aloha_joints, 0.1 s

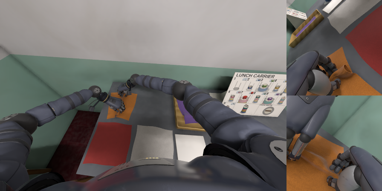R joints 64 5 -90 49 95 -38 -38, 599 80 15, 1 3 -100, 33 94 3, 14, tips 16 32 123, 21 61 125, 4 62 125, -12 56 122, -27 59 109. L joints 57 39 -85 82 109 -59 -82, 463 121 14, -2 -4 -100, 33 94 -5, 13, tips 15 -37 123, 21 -63 125, 4 -66 125, -13 -60 122, -28 -62 109. Torso joints 735. Base. Head -9 54. Camera 121 -11 656, 58 -9 -81, -15 -99 0
[1.001, 0.681, -1.484, 1.424, 1.894, -1.030, -1.436, 0.13, 0.015, -0.037, 0.123, 0.021, -0.063, 0.125, 0.004, -0.066, 0.125, -0.013, -0.060, 0.122, -0.028, -0.062, 0.109, 1.117, 0.083, -1.578, 0.859, 1.664, -0.655, -0.659, 0.15, 0.016, 0.032, 0.123, 0.021, 0.061, 0.125, 0.004, 0.062, 0.125, -0.012, 0.056, 0.122, -0.027, 0.059, 0.109, 0.735, 0.000, 0.000, 0.000, -0.150, 0.950]

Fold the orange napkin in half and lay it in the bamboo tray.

[1.004, 0.676, -1.489, 1.423, 1.885, -1.028, -1.426, 0.01, 0.016, -0.047, 0.120, 0.021, -0.057, 0.123, 0.004, -0.063, 0.124, -0.013, -0.060, 0.122, -0.028, -0.063, 0.109, 1.115, 0.080, -1.576, 0.853, 1.667, -0.655, -0.667, 0.01, 0.017, 0.043, 0.120, 0.021, 0.054, 0.123, 0.004, 0.058, 0.124, -0.012, 0.057, 0.122, -0.027, 0.058, 0.109, 0.735, 0.000, 0.000, 0.000, -0.150, 0.947]
